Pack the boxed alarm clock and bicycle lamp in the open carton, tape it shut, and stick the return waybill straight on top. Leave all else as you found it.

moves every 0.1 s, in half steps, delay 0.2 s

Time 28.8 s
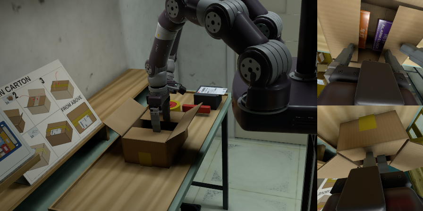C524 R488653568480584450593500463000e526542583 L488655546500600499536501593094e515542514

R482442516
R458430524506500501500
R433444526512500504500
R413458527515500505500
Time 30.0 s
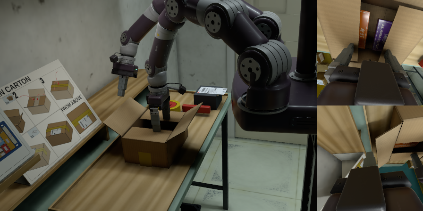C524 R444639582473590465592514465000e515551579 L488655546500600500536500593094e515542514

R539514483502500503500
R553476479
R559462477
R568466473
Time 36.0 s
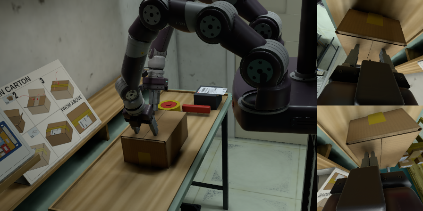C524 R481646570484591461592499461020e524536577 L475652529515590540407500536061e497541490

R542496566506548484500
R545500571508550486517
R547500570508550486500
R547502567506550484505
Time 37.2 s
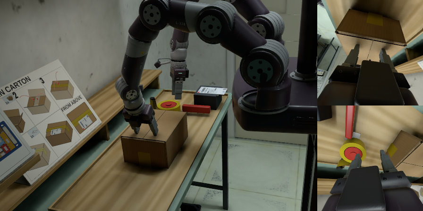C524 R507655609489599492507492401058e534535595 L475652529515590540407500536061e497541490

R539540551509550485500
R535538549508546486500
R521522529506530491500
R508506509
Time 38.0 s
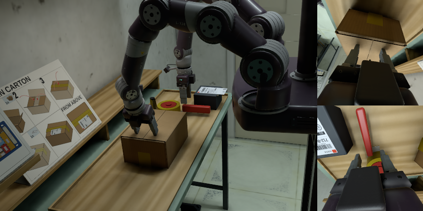C524 R516665621499600500465500406058e534543602 L475652529515590540407500536061e497541490

hold
R499500498
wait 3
R500532500
R500564500500498500500
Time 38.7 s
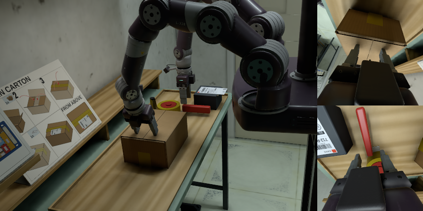C524 R516665621500600500466500406058e534543602 L475652529515590540407500536061e497541490

R500570500
R500560500
R501536497
hold
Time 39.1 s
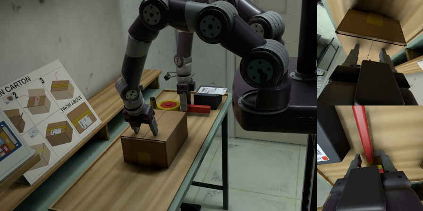C524 R515678622500600500466500406058e531556605 L474652529515590540407500536061e497540490

hold
hold
hold
R502500499500500500460
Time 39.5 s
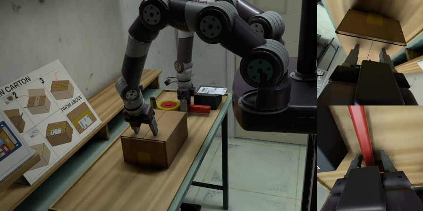C524 R516681622500600500466500406058e531557605 L474652529515590540407499536061e497541490

R502500499500500500460
R499498498500500500460
R499498498500500500490
R499498498500500500490
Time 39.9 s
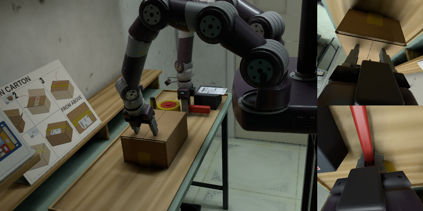C524 R516681622500600500466500406026e531558605 L474652529515590540407499536061e496541490

R499498498500500500490
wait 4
R501488497
R501476497
R499458498
R499438498501498502500
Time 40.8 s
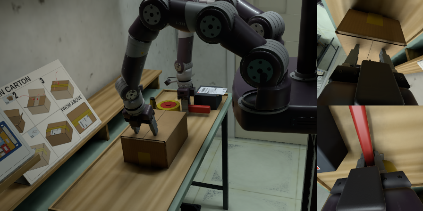C524 R516680622500600500466500406026e531556605 L474652529515590540407500536061e497540490

R494418502507488503500
R486410504510476505500
R481430507515462509500
R478454509520452513500
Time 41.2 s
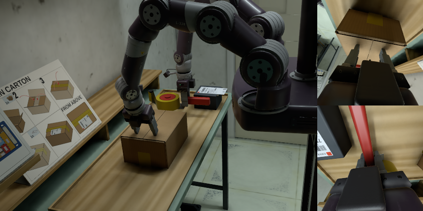C524 R515666622499600503472503404026e534542601 L474652529515590540407499536061e496541490

R473470510523450514500
R472474508523450514500
R475478506522450512500
R479480504524452511500
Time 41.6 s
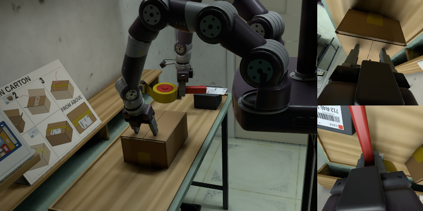C524 R510657624488598516507517402026e537536595 L474652529515590540407500536061e496540490

R481478503525452510500
R479476501525452510500
R480472498528452511500
R480470498528452511500
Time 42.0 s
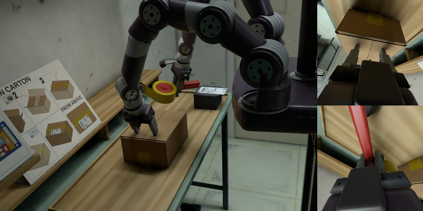C524 R504652626473592527540536416026e547540585 L474652529515590540407499536061e496541490

R481466496529452508500
R481464496530454507500e536506470
R481460493533456507500e525494480
R482456495534458509500e519486488
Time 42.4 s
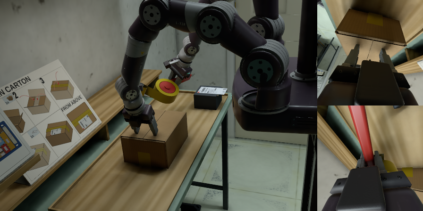C524 R500645626457583534564555446026e557543576 L474652529515590540407499536061e497541490

R484452494538458507500e515484490
R487452491538458504500e511478495 Le498508501
R487448491541460505500e507474500 Le501510502
R489448490542462507500e503474505 Le503510501
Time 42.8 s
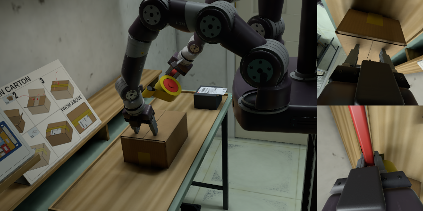C524 R496636626441571540572568486026e561539573 L474652529515590540407499536061e496541490

R491448489542464507500
R494452487544466505500
R495454484546468506500
R497458481546468506500
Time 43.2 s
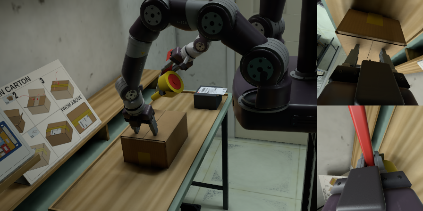C524 R494625624427554542568567529026e564536572 L474652529515590540407499536061e497541490

R498466475548472505500
R499474468549474507500
R498484456550476508500
R499488446552480507500
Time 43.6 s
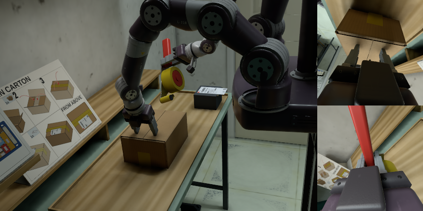C524 R494617620417536542555551566026e564536572 L474652529515590540407499536061e497541490

R502490440553482509500
R504492436551484510500
R503514434539488513500
R503538437522494517500
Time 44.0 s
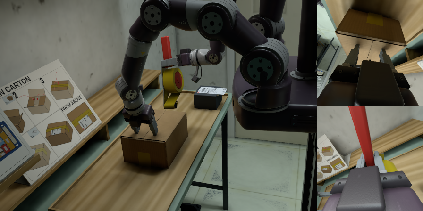C524 R495615608409514540542522588026e559541574 L474652529515590540407499536061e497541490

R502532458509496511500
R502512485502498503500
R502498496
hold
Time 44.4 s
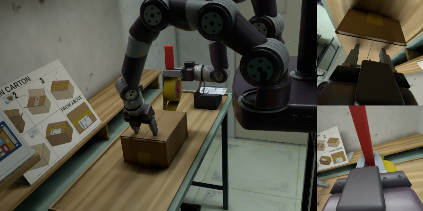C524 R495621598407501537537511592026e550552576 L474652529515590540407500536061e497541490

R498496497
R493496488502500499500e483498499
R487496480501500497500
R487498475501500497500e471496488 Le498508501
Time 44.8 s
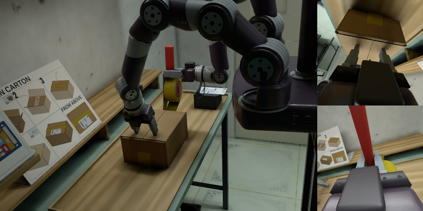C524 R495621597407500537537512592026e549552575 L474652529515590540407499536061e497541490

R491498478e475500490 Le503510501
R495496484
hold
hold
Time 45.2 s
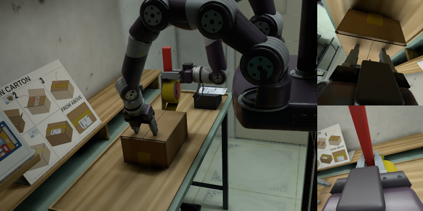C524 R493621593407502537537509592026e544551573 L474652529515590540407499536061e497541490

hold
R495474489500498500500
R492450479508498497500
R486442466516500495500
